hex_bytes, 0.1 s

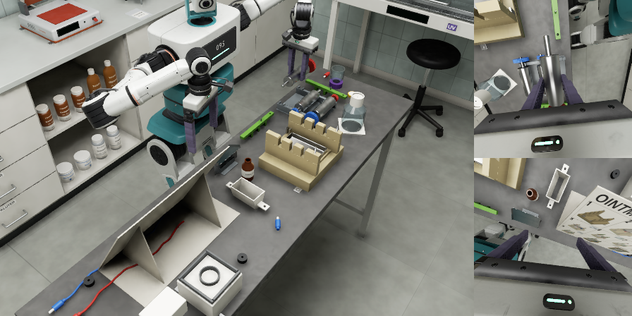R -103 896 1111, 0 100 0, -42 0 -91, 128. L 233 955 1560, -1 100 1, -79 -1 61, 43. Base. Camera 1122, 0 66 75, 100 0 0

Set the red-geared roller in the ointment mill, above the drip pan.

80080080080080080000090B7017CE800800800BD9800800800
